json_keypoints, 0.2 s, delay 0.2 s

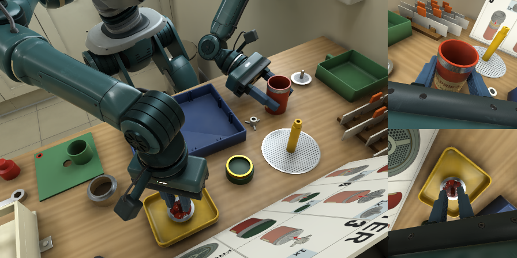R 611 -288 44, 1 0 -100, -84 -54 -1, 19. L 565 51 38, 94 14 -30, 14 -99 -1, 50. Camera 833 -381 496, -55 37 -75, 64 76 -10
{"right": {"points": [610.0, -288.8, 163.6, 627.3, -277.8, 43.7, 594.8, -298.9, 43.4]}, "left": {"points": [451.7, 34.3, 74.1, 569.8, 16.1, 37.4, 559.7, 85.8, 37.9]}}

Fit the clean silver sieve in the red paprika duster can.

{"right": {"points": [613.4, -257.1, 227.4, 631.5, -237.8, 108.2, 591.1, -259.2, 107.3]}, "left": {"points": [451.4, 34.6, 73.9, 568.7, 22.5, 37.4, 560.4, 79.9, 37.7]}}
